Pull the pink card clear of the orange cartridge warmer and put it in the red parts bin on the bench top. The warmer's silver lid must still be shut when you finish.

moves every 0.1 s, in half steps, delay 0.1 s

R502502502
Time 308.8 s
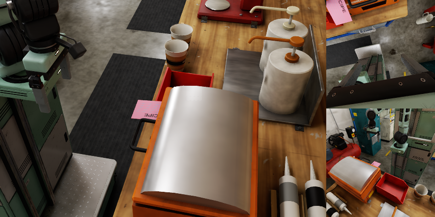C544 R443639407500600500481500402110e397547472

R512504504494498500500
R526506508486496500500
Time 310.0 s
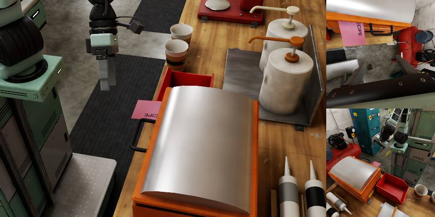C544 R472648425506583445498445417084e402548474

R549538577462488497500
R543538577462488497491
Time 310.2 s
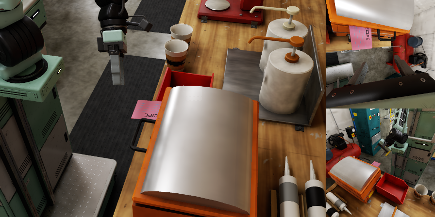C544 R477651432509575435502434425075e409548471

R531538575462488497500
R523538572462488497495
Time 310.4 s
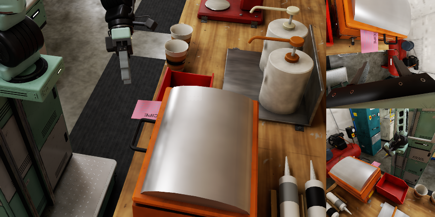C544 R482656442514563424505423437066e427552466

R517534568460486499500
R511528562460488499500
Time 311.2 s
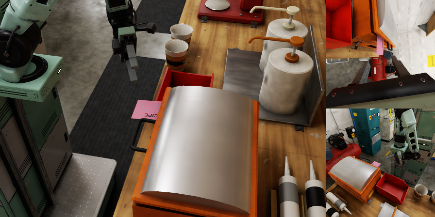C544 R484662456524535409509406467061e457567474

hold
hold
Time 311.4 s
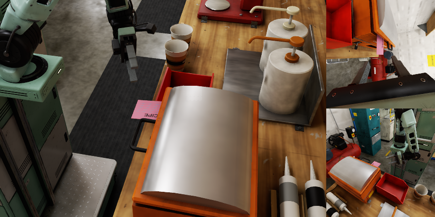C544 R484662456524534409509406467061e457567474

hold
R504502502
hold
R504504502
R504504502
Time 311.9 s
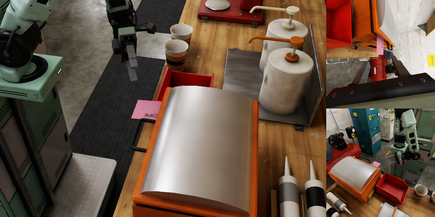C544 R484662456524534409509406467061e457567474

hold
hold
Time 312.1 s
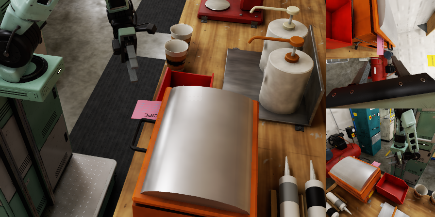C544 R484663456524534409509406467061e457567474

R510518484490498498500
R517536466478498494492
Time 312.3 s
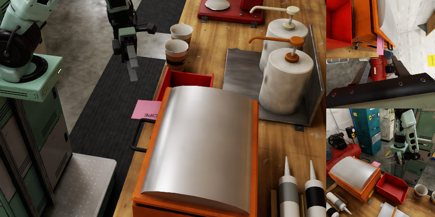C544 R484663455525532409508405469061e459568474

R523544452468498493500
R525536448464496491479
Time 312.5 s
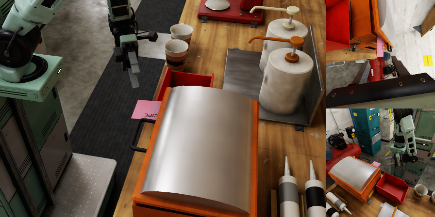C544 R486667452525525407507403476061e463572474

R525522442464496491500e557566529
R525512440470496491491e535548537
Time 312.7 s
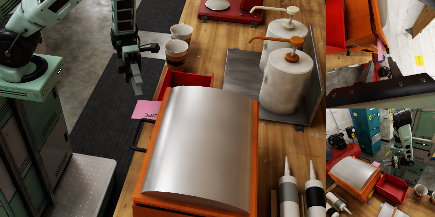C544 R488670446527512405504401488040e471580476

R523504444480498494500e516524518
R519504450
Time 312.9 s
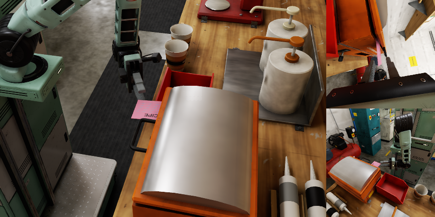C544 R490671440529502404501400498031e475586480

R511502468
R506502488
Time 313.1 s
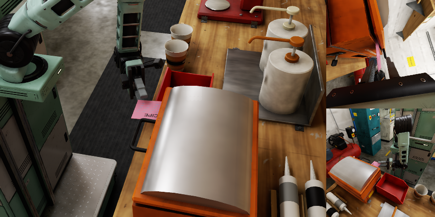C544 R492671435528500404500400500031e476587479

hold
R502502502500500500469
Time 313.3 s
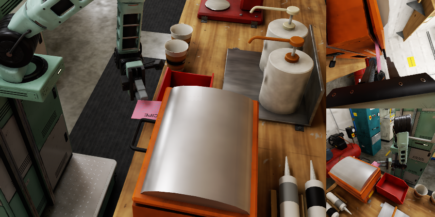C544 R492671434528500404501400500031e476587478

hold
hold
hold
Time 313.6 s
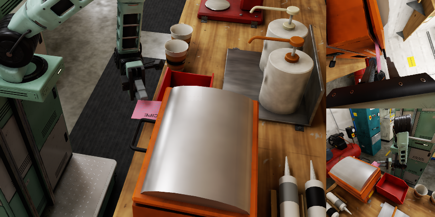C544 R492671434528500404500400500019e476587478

hold
hold
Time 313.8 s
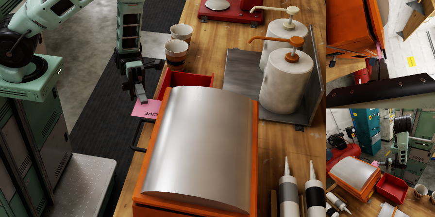C544 R492671434528500404500400500001e476587478

R492502514
R478502526
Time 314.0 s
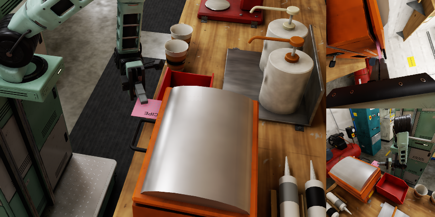C544 R492671434528500404500400500001e476587478

R463502539e493498546
R451502547e489498560
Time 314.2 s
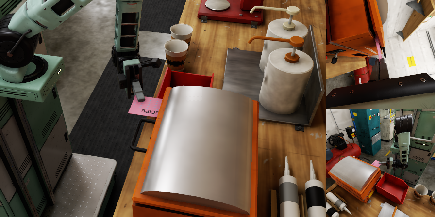C544 R489671437529500404500400500001e476587480

R443502555
R437502563
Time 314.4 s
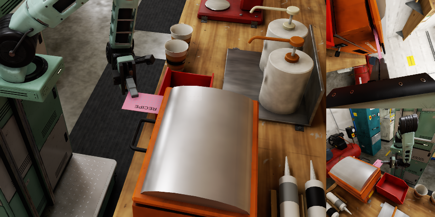C544 R482671443529500404500400500001e475587489

R441502579e481504576
R454500593502500502500e466496587
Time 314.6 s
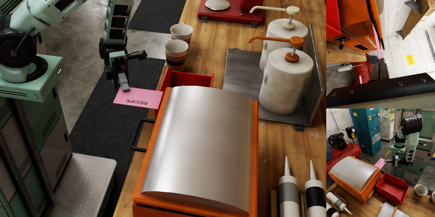C544 R477671448529500404500400500001e474587492

R480492592508498512500
R503482578516496524500
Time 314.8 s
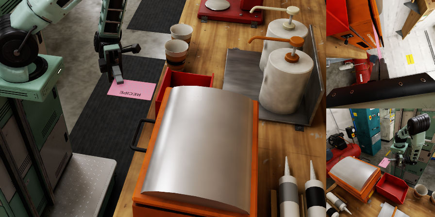C544 R472670458529501404501400499001e471587501

R523476560521494532500
R533476549521492534500
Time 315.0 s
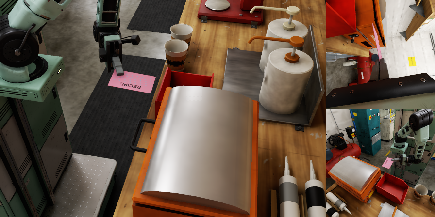C544 R474667466531513406514401491001e463578501

R543476545523492534500
R549476543523492534500
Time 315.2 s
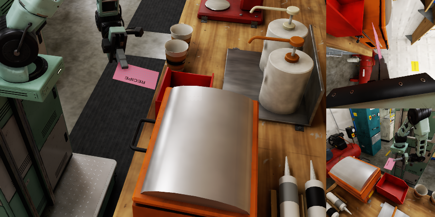C544 R476666469531521407523404486001e460575498

R555478541523492534500
R559482539521490534500
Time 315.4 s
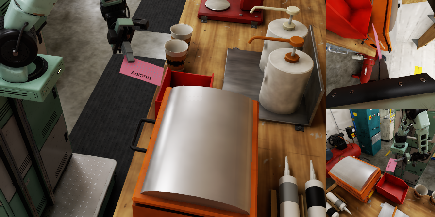C544 R483662474530535411537410477001e453566491

R561484537523490534500
R563484535523492534500
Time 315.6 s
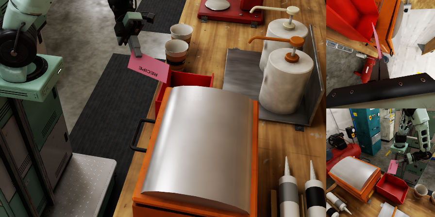C544 R487661477529542414545415474001e451565489

R565484529523492534500
R562488525521490534500
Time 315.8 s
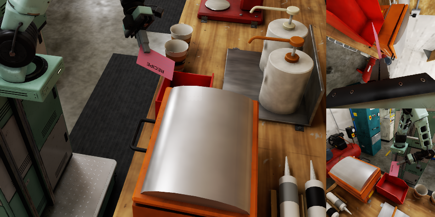C544 R494659481524555420558425467001e449562484

R560490519521490532500
R556492515523492532500
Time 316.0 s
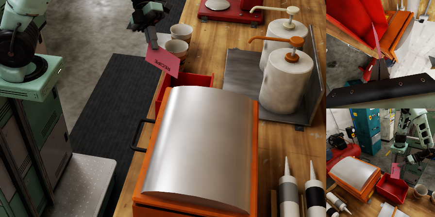C544 R499658483522561424565433465001e449562483

R546494507519494528500
R534498505514494522500
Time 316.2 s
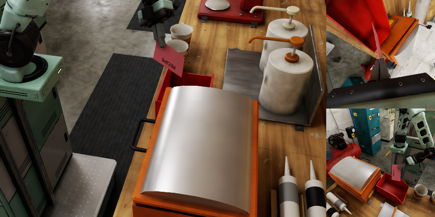C544 R504657484516569429572443461001e450562480

R518502504
R508504502502498504500
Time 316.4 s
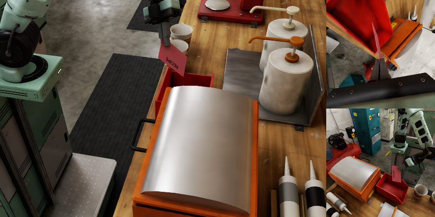C544 R507656484513573433577450460001e451563477

hold
hold
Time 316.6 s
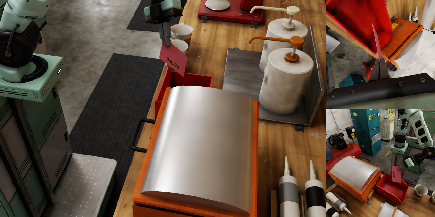C544 R507657484513573433577450461001e451563477

hold
R514524496e516510490
R526550490
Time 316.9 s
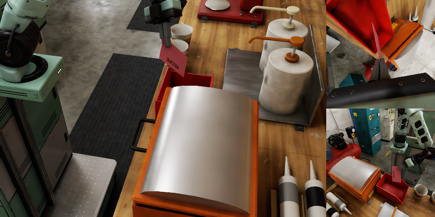C544 R507658484513573433577450461001e452564477

R538574483
R542580483
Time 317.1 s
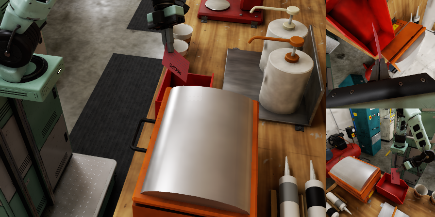C544 R510663482512573432577450461001e455566476

R544584481
R546586481
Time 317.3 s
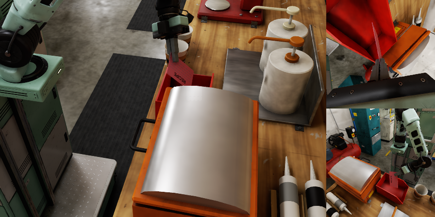C544 R515673480512573432577450461001e464573477

R544580481
R540574483
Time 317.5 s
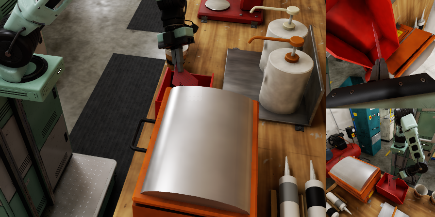C544 R518679478512573432577450461001e466575477

R532560487
R524546492e526530490
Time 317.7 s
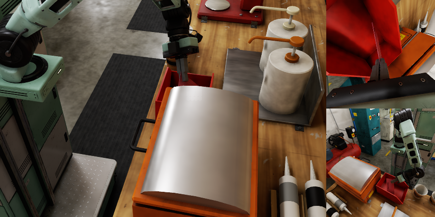C544 R522686476512573432577450461001e471581477

R516526496
R508512498
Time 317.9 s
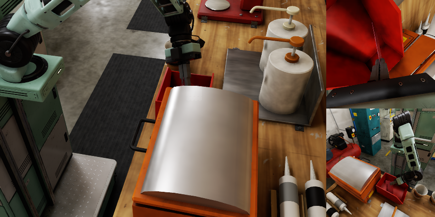C544 R524690475512573432577450461001e474584477

hold
hold
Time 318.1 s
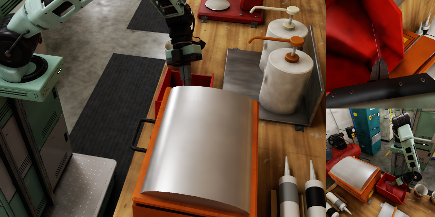C544 R524690475513573432577450461001e475585476

R502502502500500500526
hold
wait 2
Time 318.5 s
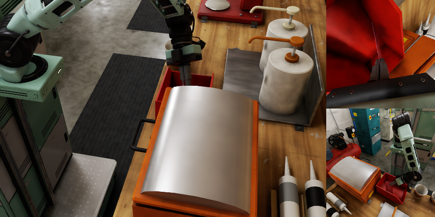C544 R524690475513573433577450461001e475585476

hold
hold
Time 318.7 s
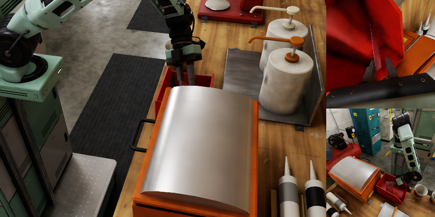C544 R524690475513573433577450461027e475585476

R498494504
R490478508
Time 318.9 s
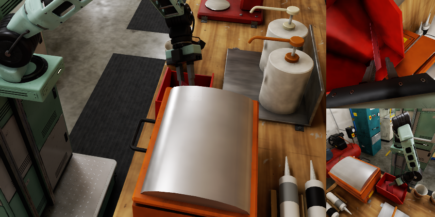C544 R524690475513573433577450461027e475585476

R480456514
R470438519
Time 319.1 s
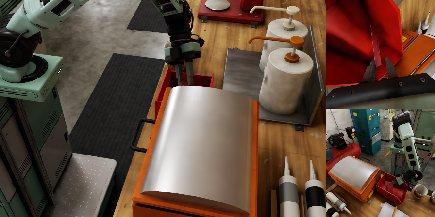C544 R522686476513573433577450461027e472582476

R464428521500500500518
R462426523
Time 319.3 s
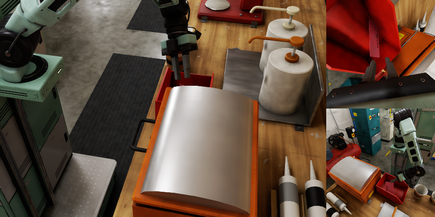C544 R519680478513573433577450461027e470579476

R464430521500502502539
R468440517
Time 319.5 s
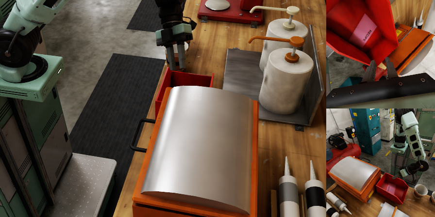C544 R515673480513573433577450461036e464573477

R480458512
R490480506
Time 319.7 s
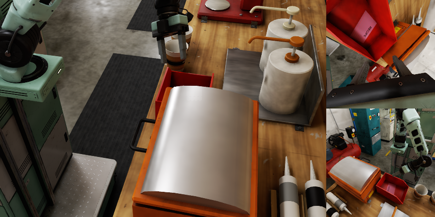C544 R512667481512573433577450460066e460569477

R500496504
hold
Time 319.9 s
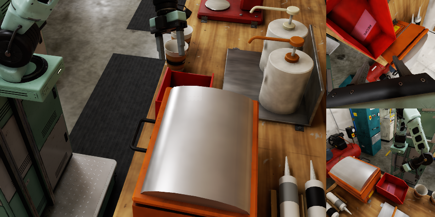C544 R511665482512573433577450460066e458567477

hold
hold
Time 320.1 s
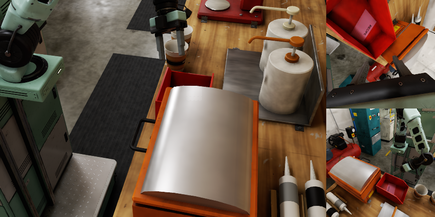C544 R511665482512573433577450460066e458567477

hold
hold
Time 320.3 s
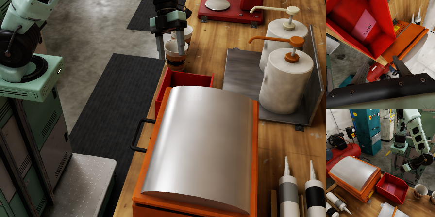C544 R511665482512573433577450460066e458567477

hold
hold
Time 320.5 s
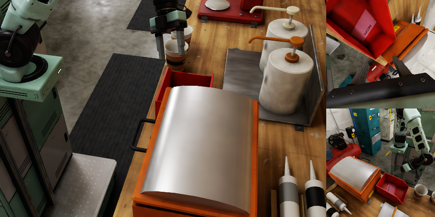C544 R511665482512573433577450460066e458567477

hold
hold
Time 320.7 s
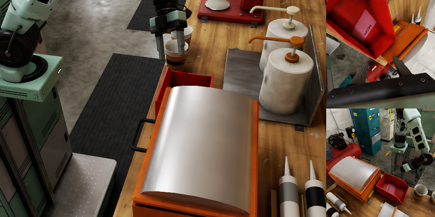C544 R511665482512573433577450460066e458568477

done
